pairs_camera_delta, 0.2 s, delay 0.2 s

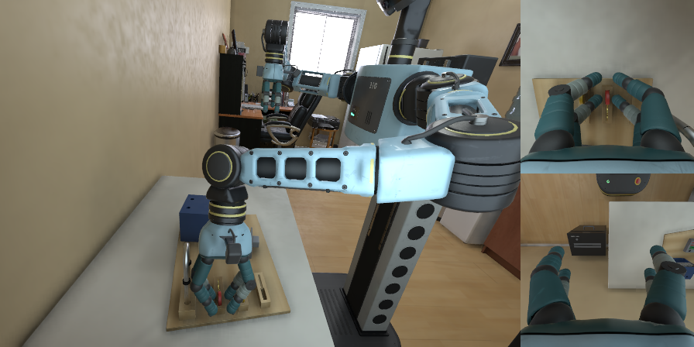R 32 -233 822, -9 91 39, 6 40 -91, 112, tips 19 -66 131, 19 66 131, -19 66 131, -19 -66 131. L -65 207 395, -8 99 9, -96 -6 -26, 14, tips 19 15 131, 19 -15 131, -19 -15 131, -19 15 131. Base. Camera 394, 9 -91 -39

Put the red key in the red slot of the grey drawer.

R: position x=+0 y=+0 z=+0 rotation rx=-0.1 ry=+0.0 rz=+0.0 index index_x=+0 index_y=+0 index_z=+0 middle middle_x=+0 middle_y=+0 middle_z=+0 | L: position x=+0 y=+0 z=+0 grip=-14 thumb thumb_x=+0 thumb_y=-8 thumb_z=+0 index index_x=+0 index_y=+8 index_z=+0 middle middle_x=+0 middle_y=+9 middle_z=+0 ring ring_x=+0 ring_y=-6 ring_z=+0 | base forward=+0 left=+0 turn_left=+0.0
